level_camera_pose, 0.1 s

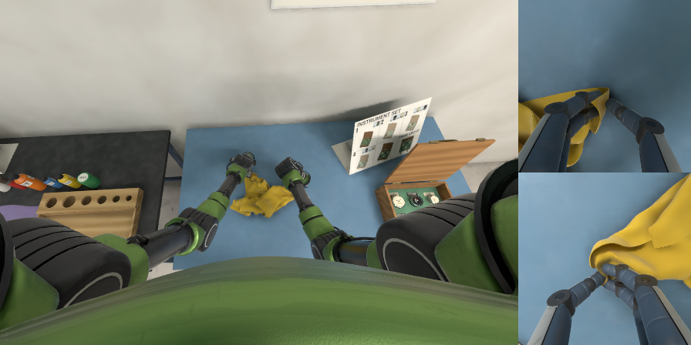R 182 951 339, 1 100 0, -100 1 0, 0, tips 0 -7 145, 12 5 147, -12 3 146. L -56 981 443, 0 100 0, 19 0 98, 3, tips 0 9 146, 12 -12 146, -12 -10 146. Base. Head -4 66. Camera 998, 0 91 41, 100 0 0
R545738335501600500400501500000t500500500i500500500m500500500 L486745361500600500519500598003t500500500i500500500m500500500 B500500500 E500500

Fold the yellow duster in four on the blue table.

Rt500526484i500478488m500481489 L486747360500600500519500598000t500495500i500504500m500504500
